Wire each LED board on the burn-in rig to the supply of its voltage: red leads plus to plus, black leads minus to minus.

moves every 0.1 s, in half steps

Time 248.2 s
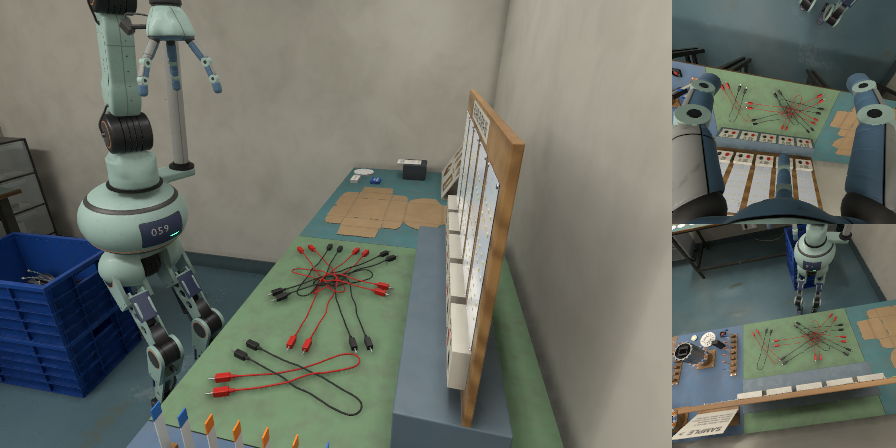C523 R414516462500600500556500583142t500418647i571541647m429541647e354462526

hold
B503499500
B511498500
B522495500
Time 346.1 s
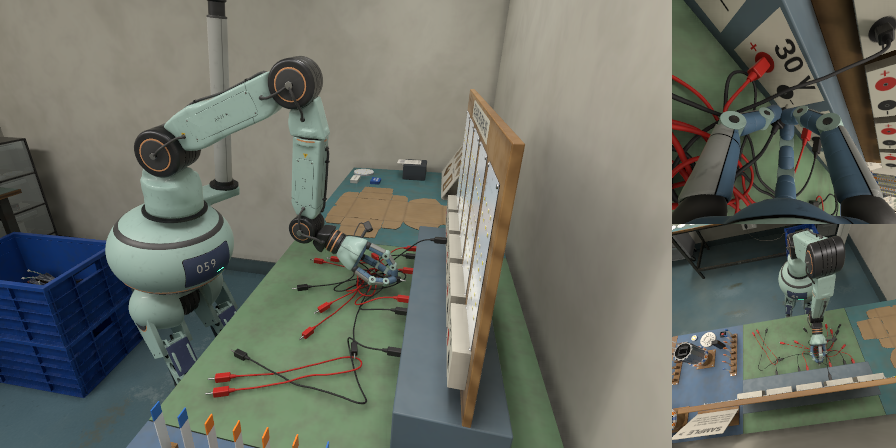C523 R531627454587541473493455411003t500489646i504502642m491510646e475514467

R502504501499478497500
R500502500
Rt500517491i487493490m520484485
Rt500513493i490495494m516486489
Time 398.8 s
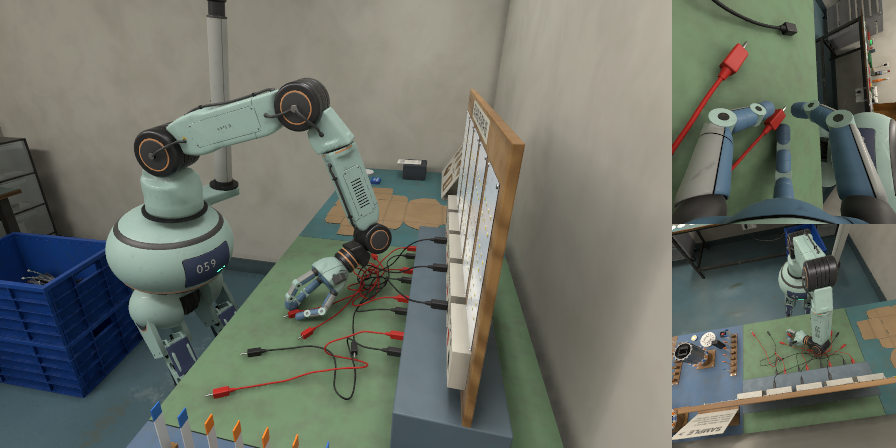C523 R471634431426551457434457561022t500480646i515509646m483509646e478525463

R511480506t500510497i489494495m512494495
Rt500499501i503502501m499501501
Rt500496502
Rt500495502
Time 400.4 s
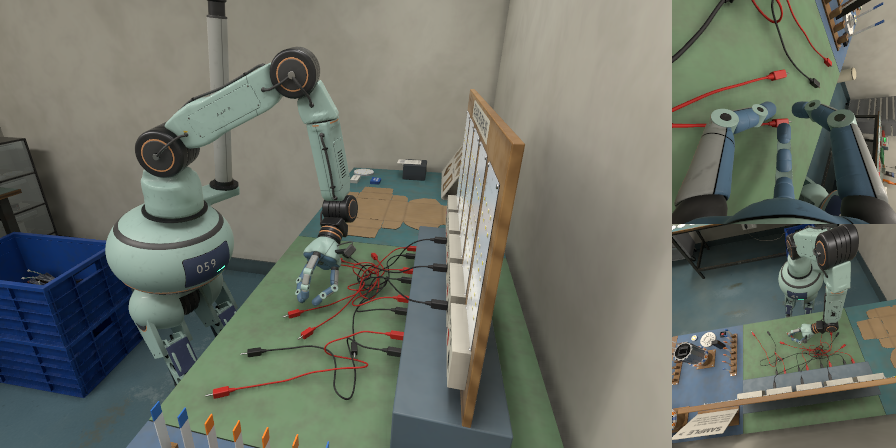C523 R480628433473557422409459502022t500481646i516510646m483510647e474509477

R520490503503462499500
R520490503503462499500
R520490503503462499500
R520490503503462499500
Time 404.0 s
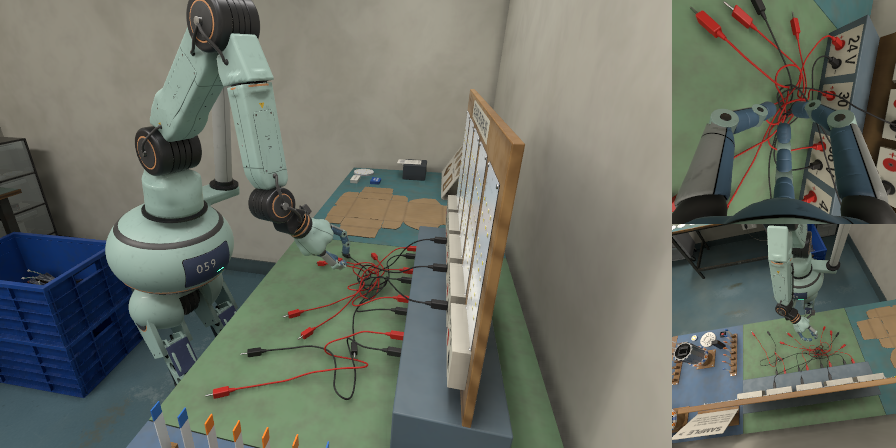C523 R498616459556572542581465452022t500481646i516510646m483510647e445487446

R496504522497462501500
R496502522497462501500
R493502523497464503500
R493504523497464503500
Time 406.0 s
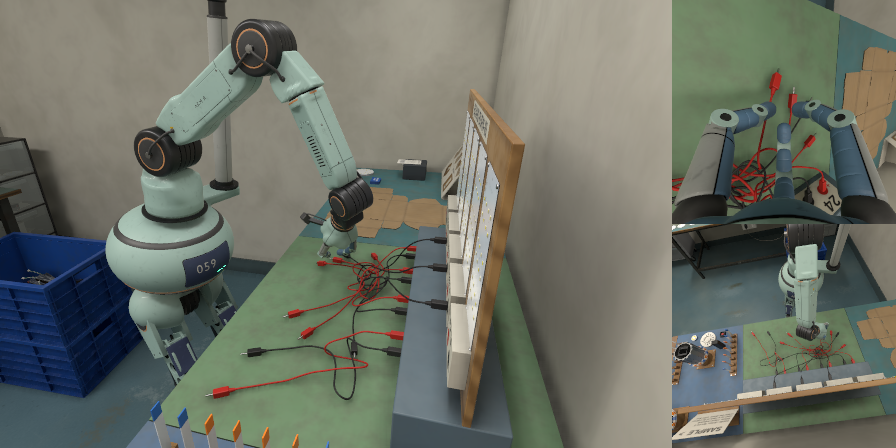C523 R493622480480579558568468566022t500481646i516510646m483510647e461497456

R500506511496462499500
R501506509499462497500
R502506507499462497500
R500506504496466499500
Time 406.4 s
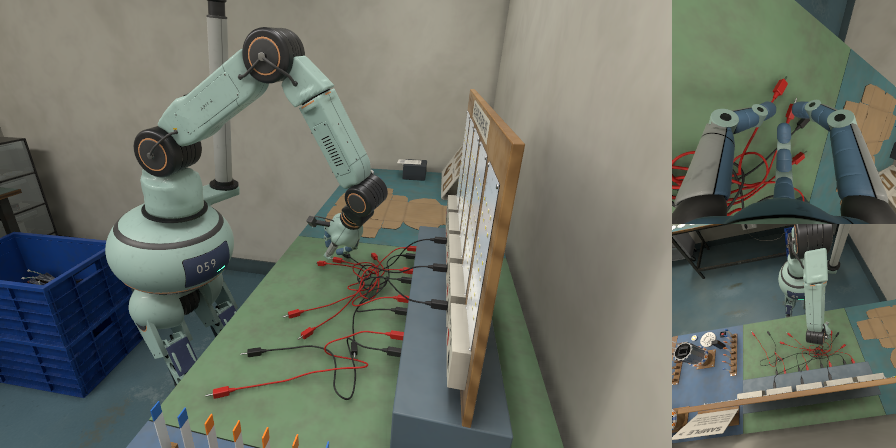C523 R492623481466580549546468583022t500481646i516510646m483510647e465500460

R500502504496480499500
R499500502498492499500
hold
hold
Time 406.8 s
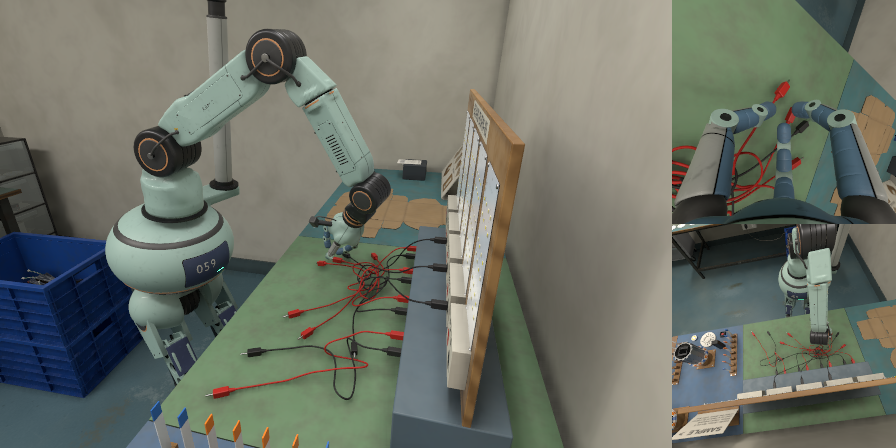C523 R492623481463581546540469586022t500481646i516510646m483510647e466501462

R483518511
R466534522
R467536524
R479534522
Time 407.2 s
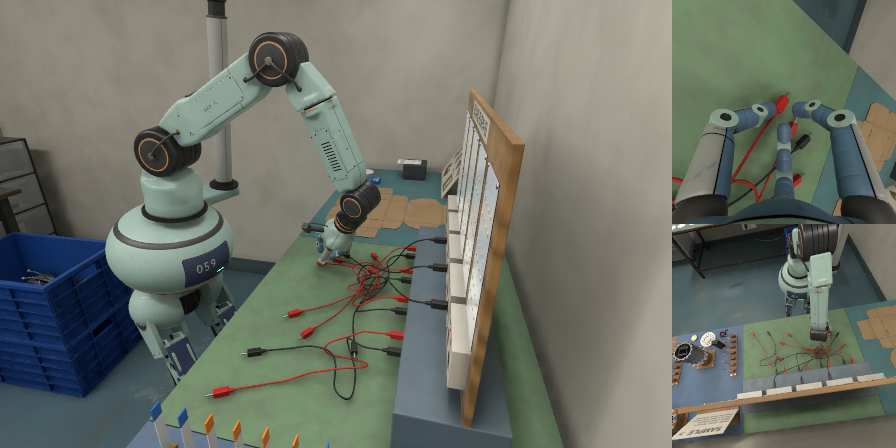C523 R487630486463581546540469586022t500481646i516510646m483510647e467502463

R485526516
R489518513
R491512512
R492508510t500504500i497498500m505497500
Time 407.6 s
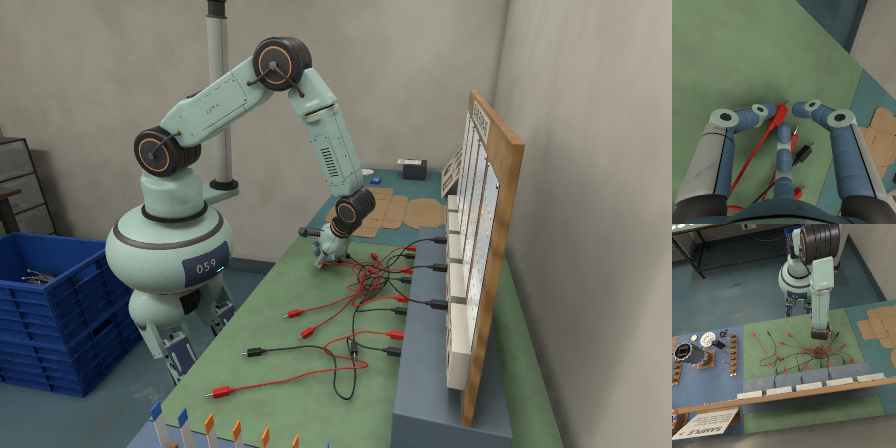C523 R484634488464581546540469586022t500481646i516510646m483510647e469504464

R496506505
Rt500504500i497498500
R500504500t500504500i496498500m505497499
R500504500t500499500i496498500m500499499
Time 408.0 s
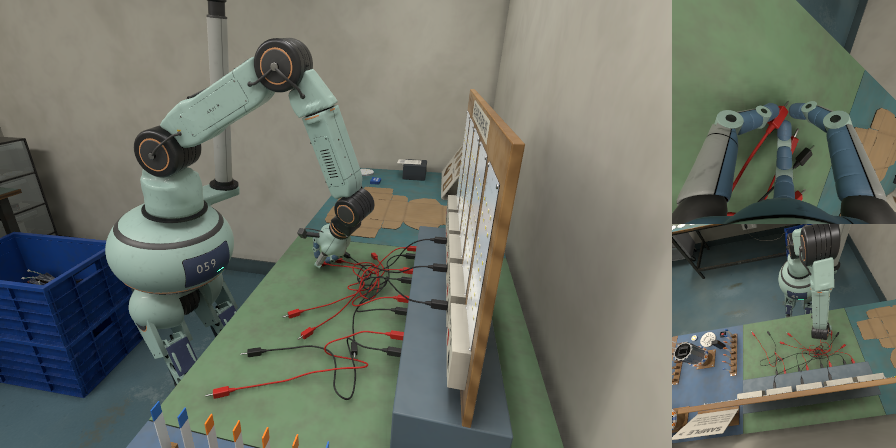C523 R484634489464581546540469586015t500485647i513508646m487508647e469505464

R500504500i496498500
Rt500502500i500499500m502498499
Rt500507498i496497497m508495497
Rt500511495i491495494m513493494
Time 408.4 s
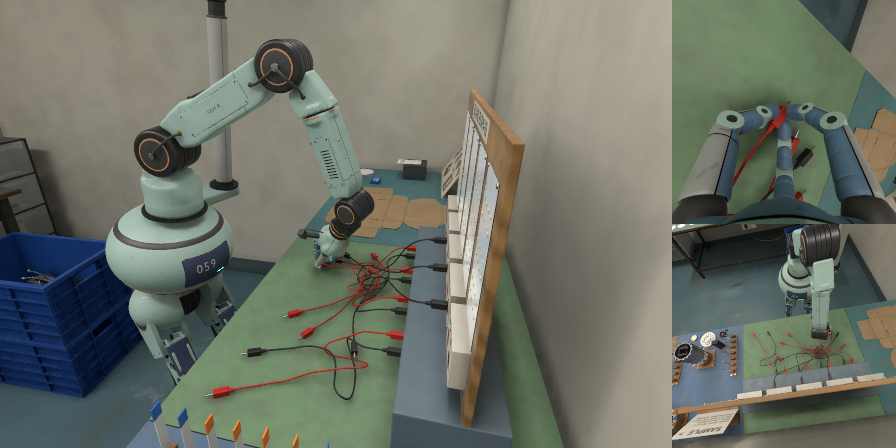C523 R484635489464581546540469586010t500486647i509505645m489508647e469505464

R503492499t500512494i489494493m515491492
R503484497m512489492
R505478493i495497497m511488492
R505474493i496498498m511487492
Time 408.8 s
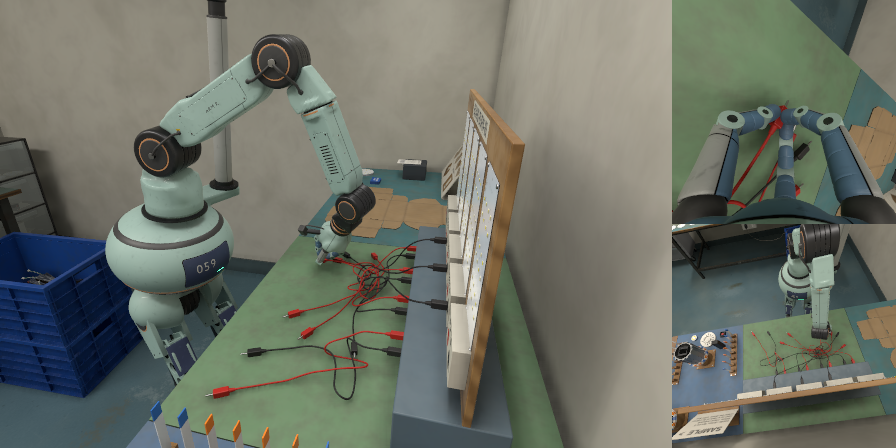C523 R485631488464581546540469586004t500487646i504502642m491509646e468503464

R503482497t500507497i501501501m507490495
R501494498m507489495
hold
Rt500508496
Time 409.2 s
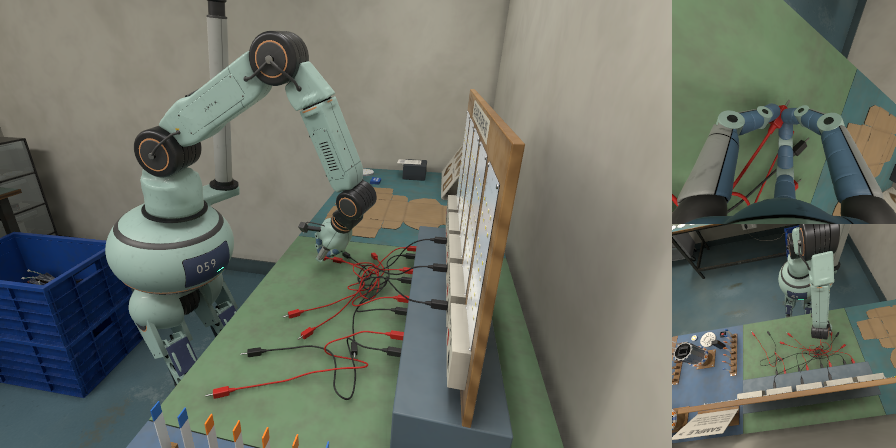C523 R485630488464581546540469586005t500486646i505503642m490508647e467502464

Ri499500500m507489494
R500498500502502501500t500511495i497498498m509487493
R499492497503514503500t500516492i491495494m515483488
R498484495505528504500t500517490i489494492m518482485
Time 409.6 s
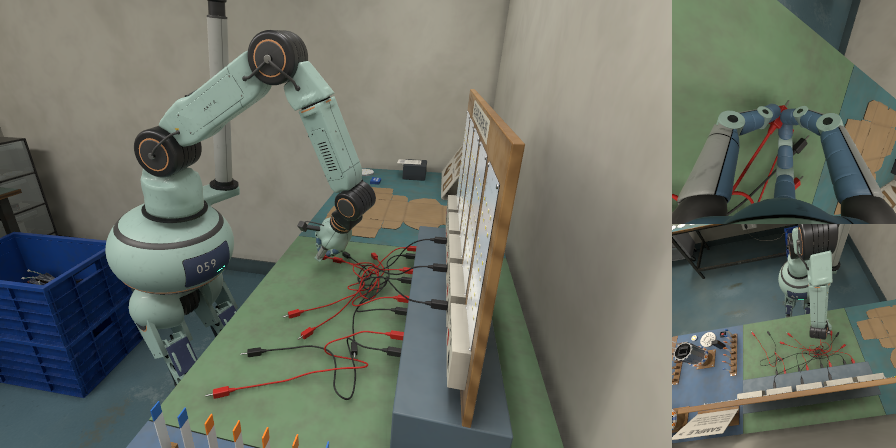C523 R485629487465580548544469584004t500487646i503502642m490508647e467501463

R500478489506534502500t500518490
R502472484506536502500t500517490i492496495m518482485
R505468474507536505500t500515492i496497498m516483487
R510468467507536503500
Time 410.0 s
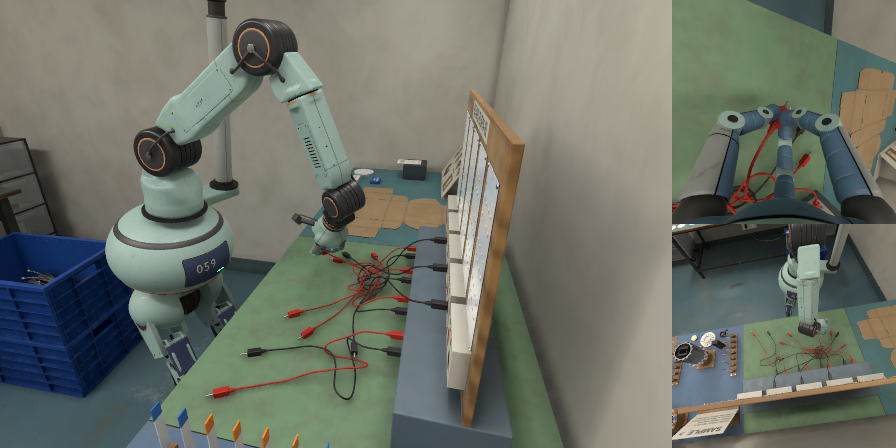C523 R486622483479577561568467565003t500487646i502501641m490508647e461497458

R515470465506536502500
R518472464506534502500m516482487
R522474465508536501500
R523474466508536501500i497498498m515482487
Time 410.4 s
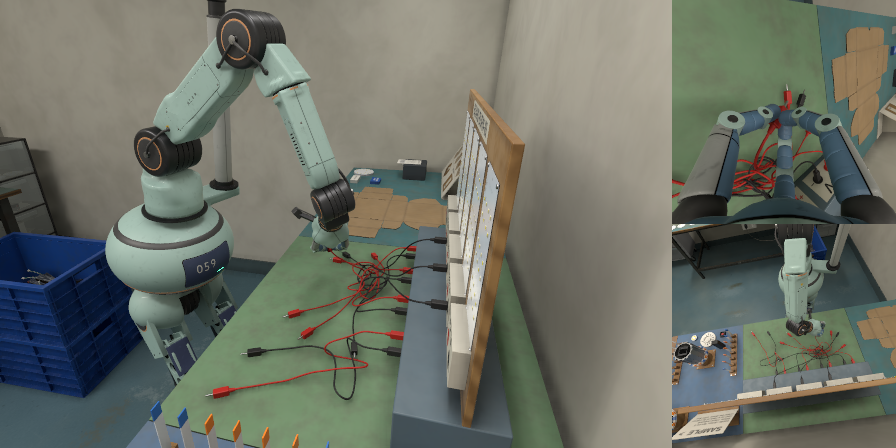C523 R491616476496573568583465543003t500487646i502501641m490507647e456494452

R526474465506536500500
R528476466506534500500i498499499
R529478468506534500500
R529478468507536498500
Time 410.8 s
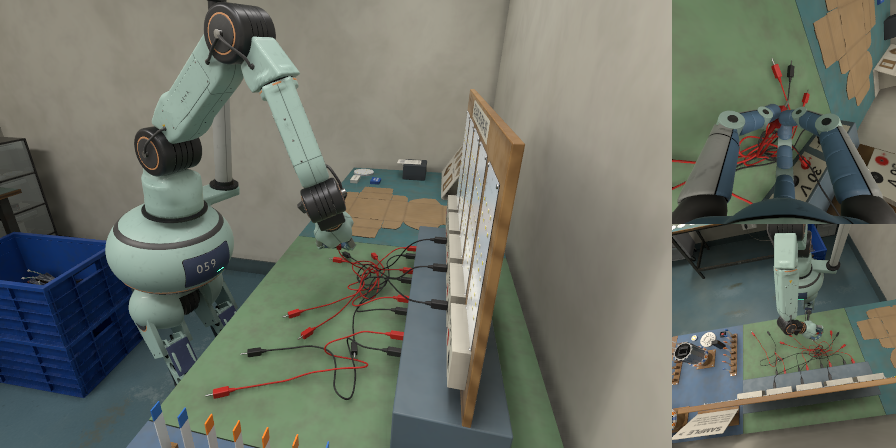C523 R498610469514570570592464518003t500487646i502501641m490507647e451491448

R528480470507536498500i499499500m515481487
R531480469505536498500
R532480471505536498500t499516491i499500500m515481486
R532482471505536498500t499516491i499500500
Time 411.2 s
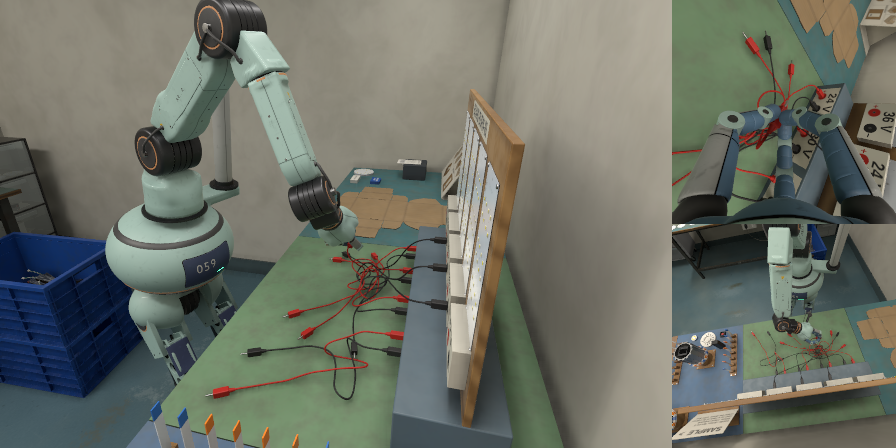C523 R505606463531567567593463494003t500487646i502501641m489507647e448489446

R532482471505536498500
R534482472506534496500
R534482472504534495500t499516491i500500501
R534484472504536495500t499517490i499499500m516480485
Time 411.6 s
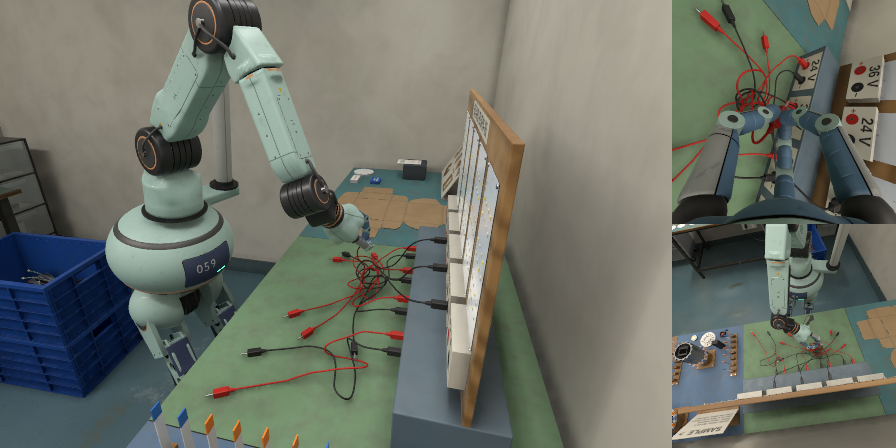C523 R514602456552563557585462465003t500487646i502501642m489507647e445487446

R534484472504536495500t499519489i497498498m518479483
R536484473504536495500t499521488i494497496m520478481
R536486473504536495500t499520488
R536488473504536495500t499520488i494496496
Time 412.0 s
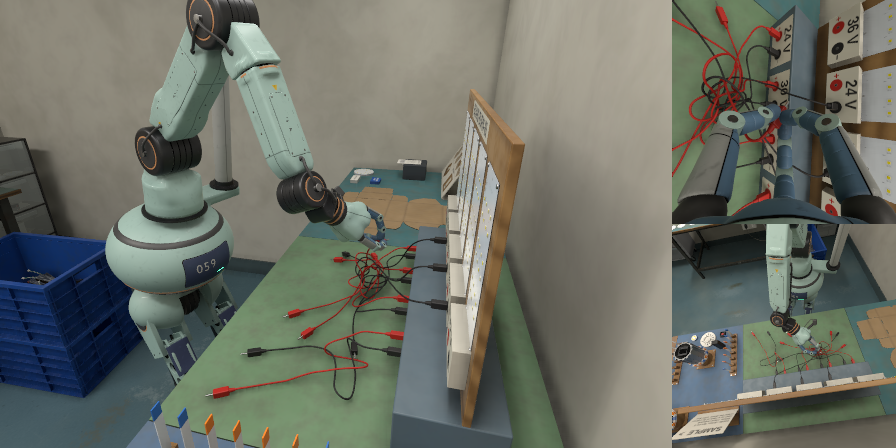C523 R521599450566560545574461445003t500487646i502501642m490507647e444486447

R537488471502536494500t499520488
R537488471502536494500
R537490471502536494500
R537492471502536494500t499520488m520477480
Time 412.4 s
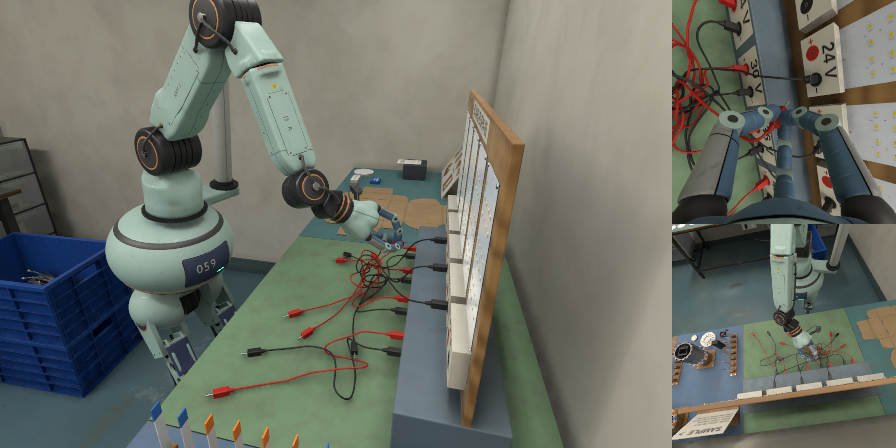C523 R531596442579556524552460425003t500487646i502501642m490507647e445485449

R535496470500536494500
R534498472500536494500
R532500471500536494500t499520488i495497497
R531502475500536494500
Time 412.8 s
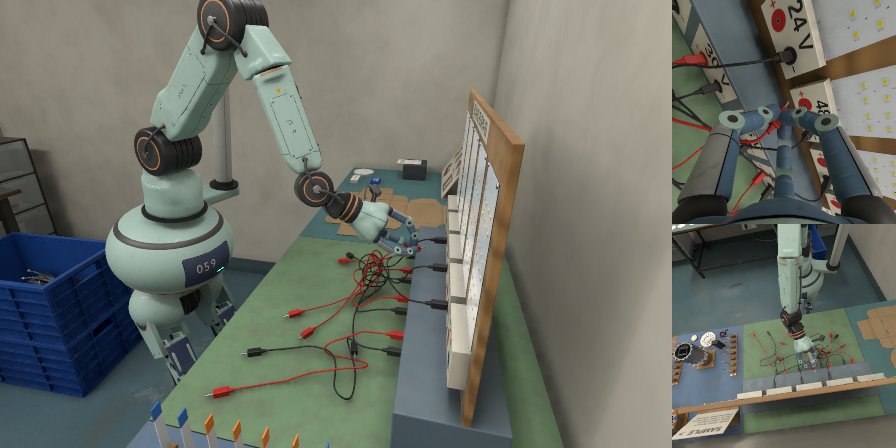C523 R539596435585552503528459413003t500487646i502501642m489507646e448486452

R526506478500536494500t499521487
R522506482498536493500t499521487i496497497
R517506489498538495500t499521487
R512504496498534495500t499521488
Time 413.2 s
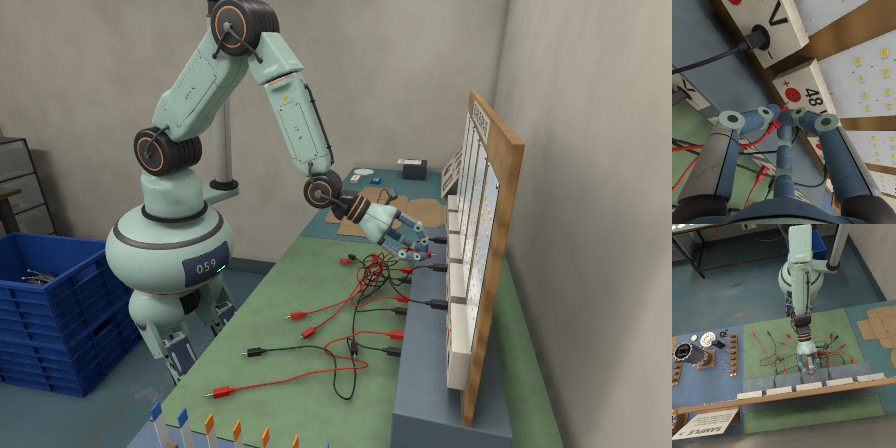C523 R543597431585549482505458409003t500487646i502501642m489507646e453488456

R506502500499520497500t499521488m521477480
R503502499499508497500t499521488i496497498m521476480
R501500498t499521487
Rt499521487i497498498
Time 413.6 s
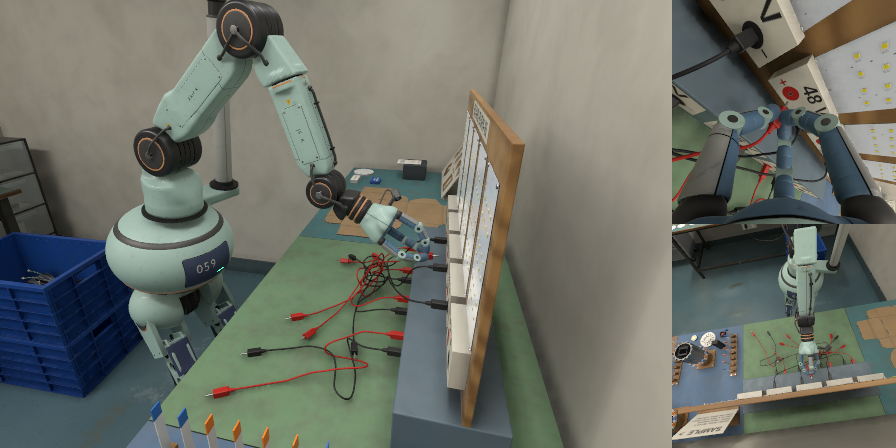C523 R544597431584547474496457410003t500487646i502501642m489507646e454489458

Rt499521487m520477480
Rt499521487i498498498
Rt498520488m520477481
Rt498521487m521477480
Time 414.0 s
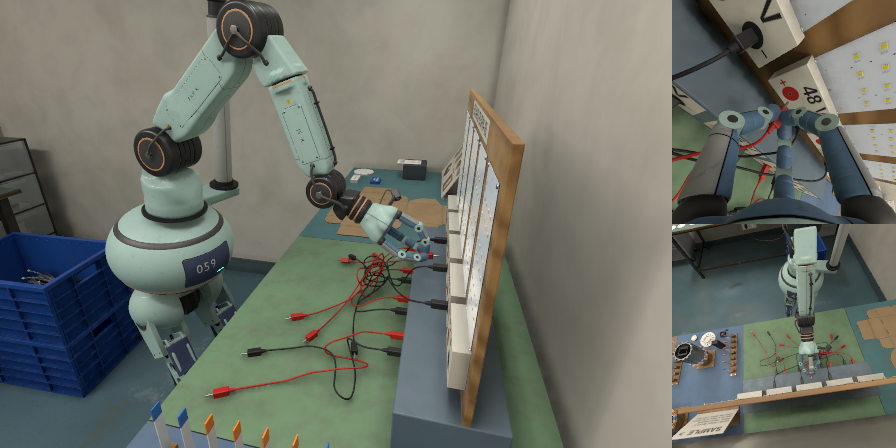C523 R544597431584547474496457410003t500487646i502501642m489507646e454489458

Rt498521487i497497498
Rt498522487m521476479
Rt498522487
Rt498522487
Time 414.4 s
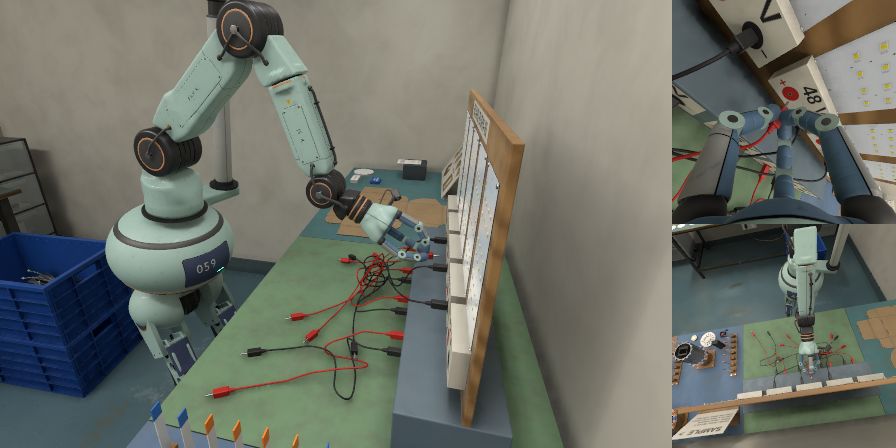C523 R544597431584547474496457410003t500487646i502501642m489507646e454489458

Rt498522487i498498499
Rt498521487
Rt498521487
Rt498521487m521477480
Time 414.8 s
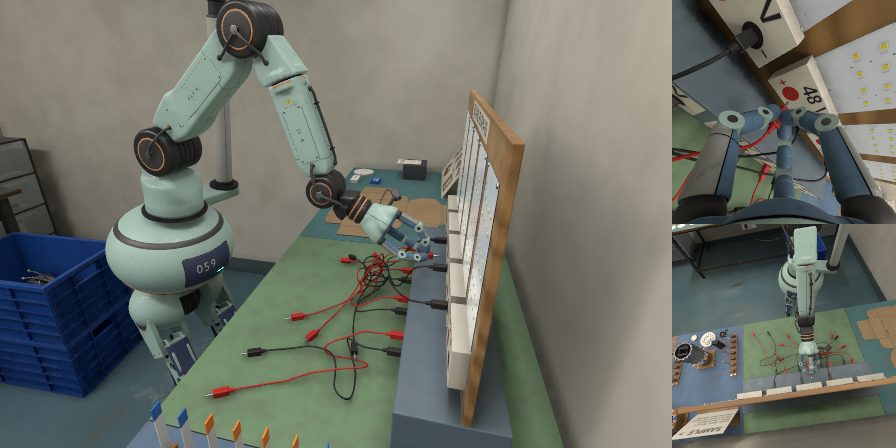C523 R544597431584547474496457410003t500487646i502501642m490507646e454489458

Rt498521487
Rt498521487i499498499
Rt498521487
Rt498521487
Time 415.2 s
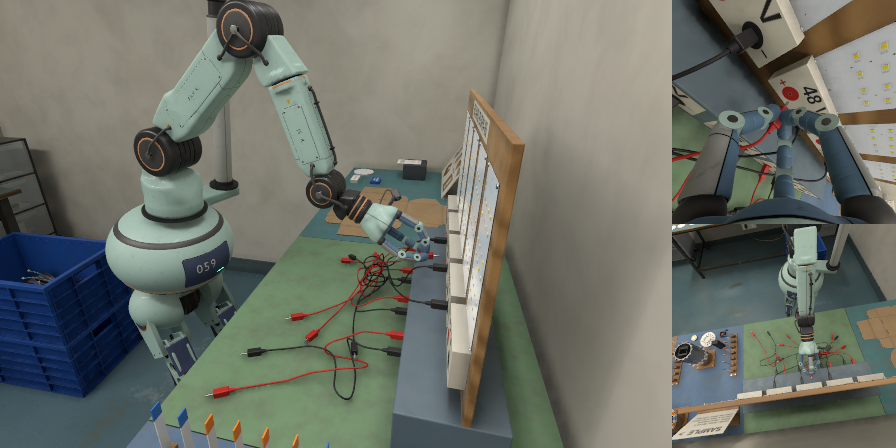C523 R544597431584547474496457410003t500487646i502501642m490507646e454489458

Rt498521487
Rt498522486m521477479
Rt498522486
Rt498522486
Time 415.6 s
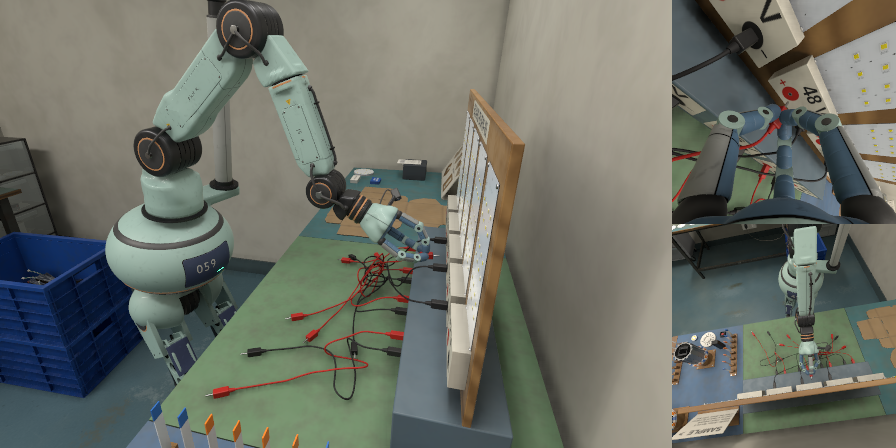C523 R544597431584547474496457410003t500487646i502501642m490507646e454489458

Rt498522486m522476478
Rt498522486
R500500500500500504500t498522486
R502498501503500514500t498522486
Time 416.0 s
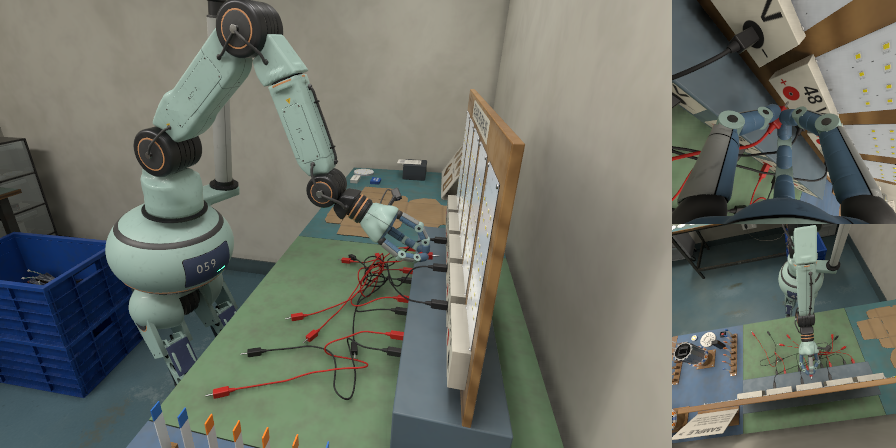C523 R544597431583550474497458409003t500487646i502501642m490507646e454489458

R506494500505500521500t498522486
R516496497505500515500t498522486
R521498495502500505500t498525484i496496498m526475474
R521500495t498526483i495496497m527474472
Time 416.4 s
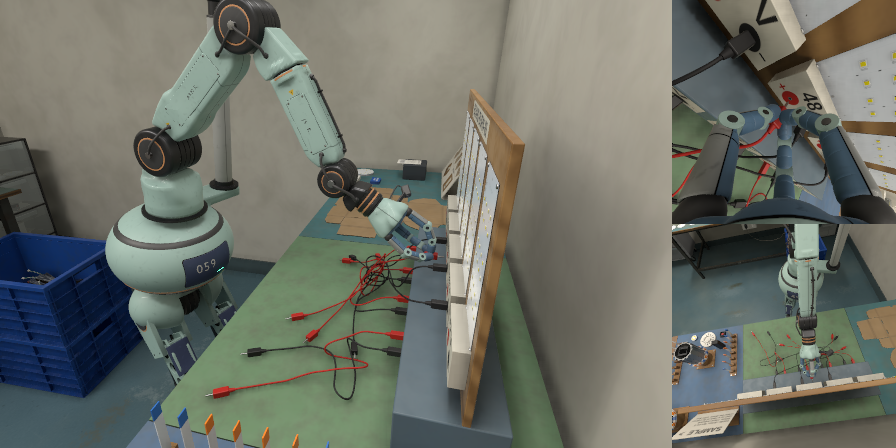C523 R547597430578557475501460408003t500487646i502501642m490507646e453487459

R518500496t498526483m527474473
R519502494t498526483m526474473
R522502493t498526483
R526504493t498526483
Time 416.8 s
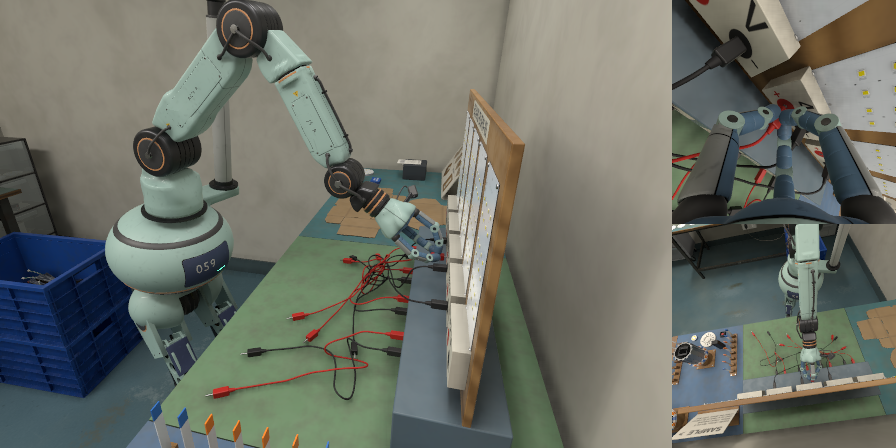C523 R550597429578557475501460408002t500487646i502501641m489506646e455489459

R526502493t498526483
Rt500524485i482490484m530483476
R512504496
R505504498
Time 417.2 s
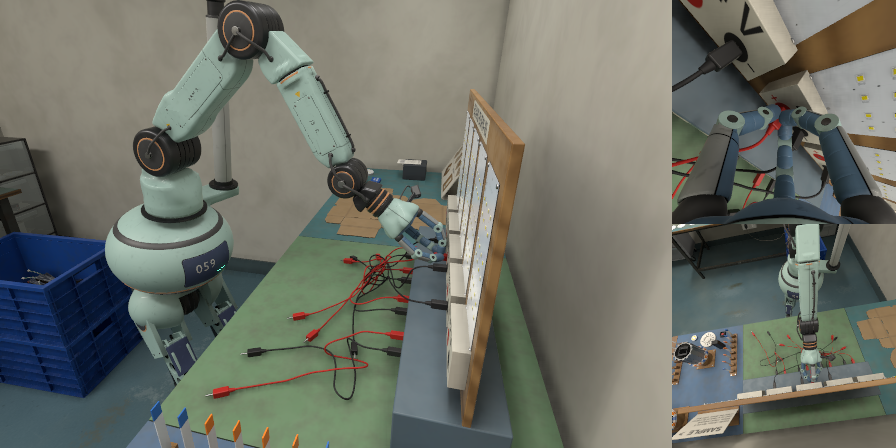C523 R551597429578558475501460408002t500487646i502501641m490507646e455489459

R498502499
R496502499
R498502499m528480475
hold
hold
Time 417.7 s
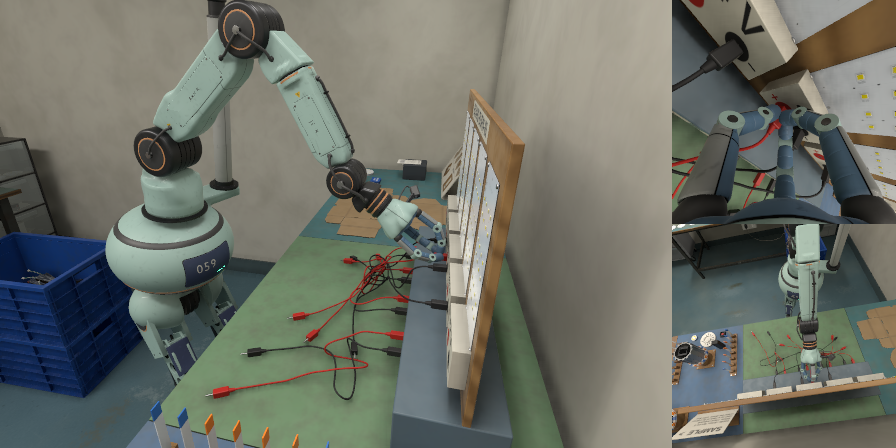C523 R551597429578557475500460409002t500487646i502501641m490508646e455489459

R501502498t500517491i487493490m521485485
R503502499t500505497i496498497m507495496
Rt500499500i501501500m499501500
R500500500500504500500t500497500i503502501m497502500
R495494502500516500500t500495500i507504501m495503500
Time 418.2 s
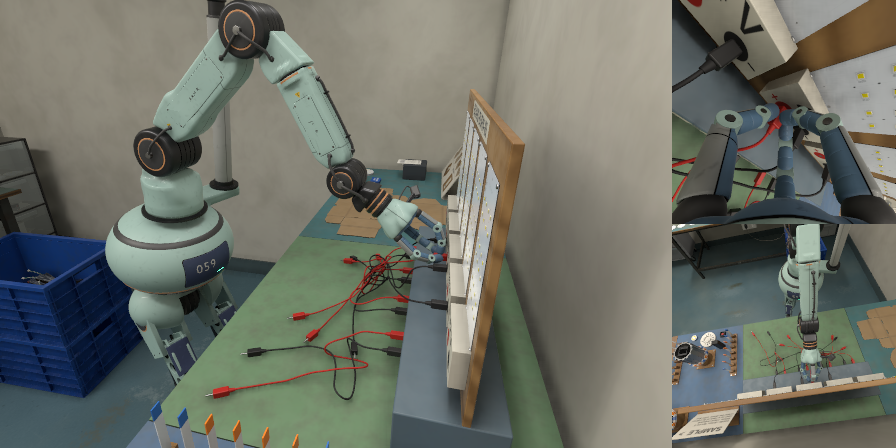C523 R551597429578557474499460408006t500485646i503501641m489509647e455489459

R490488505499530502500t500490500i513508504m491504500
R485484507501536503500t500491500i513508504m492503500
R478484509501538503500t500496500i511506504m495501500
R472484507501540503500i507504502
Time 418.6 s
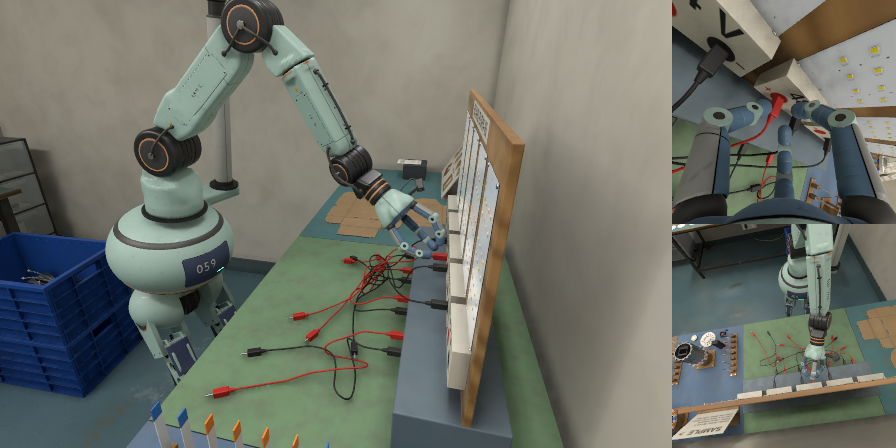C523 R547594430569558457478460411028t500475646i516509645m481512647e454486466

R466484506501540503500t500504500i501500501m503497500
R460486504499538502500t500504500i499499501
R456490503499540502500t500500501i501500500m501499499
R457498501502540501500t500506498i493496497m508495496
